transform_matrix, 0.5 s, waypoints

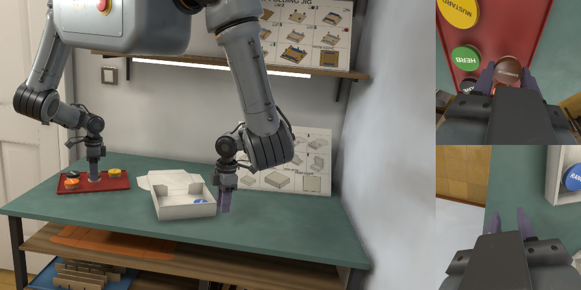R 293 -125 95, 0 0 -100, 58 82 0, 34. L 190 435 57, 0 0 -100, -56 -83 0, 51. Base. Camera -521 -678 603, 77 56 -30, 61 -79 8
right matrix: -0.818 0.575 -0.001 0.293 0.575 0.818 -0.002 -0.125 0.000 -0.003 -1.000 0.095; gripper: 0.034
left matrix: 0.827 -0.562 -0.003 0.190 -0.562 -0.827 0.002 0.435 -0.003 0.000 -1.000 0.057; gripper: 0.051
base: 0.000 0.000 0.000

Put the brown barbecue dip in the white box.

right matrix: -0.818 0.575 -0.001 0.292 0.575 0.818 -0.003 -0.125 -0.001 -0.003 -1.000 0.095
left matrix: 0.821 -0.570 0.004 0.230 -0.570 -0.821 -0.003 0.366 0.005 0.000 -1.000 0.107; gripper: 0.049
base: -0.001 0.000 0.001
